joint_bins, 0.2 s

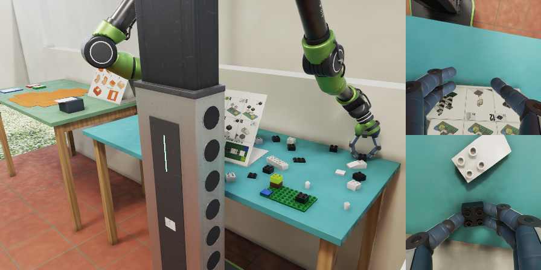R joints 2 29 34 -45 -58 -85, 605 -302 23, 0 0 -100, -29 96 0, 25, tips 0 -21 144, 12 22 146, -12 21 147. L joints -21 -50 127 -36 -96 -63, 132 270 137, -1 0 -100, -8 100 0, 50, tips 0 34 145, 12 -33 146, -12 -33 146. Torso joints 762. Base. Camera -720 -660 581, 68 64 -35, 68 -73 -2

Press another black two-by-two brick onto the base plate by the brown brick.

128 119 151 134 119 116 21 128 129 127 128 127 127 128 127 127 128 128 128 128 128 128 100 128 128 128 128 128 128 128 128 128 128 128 128 128
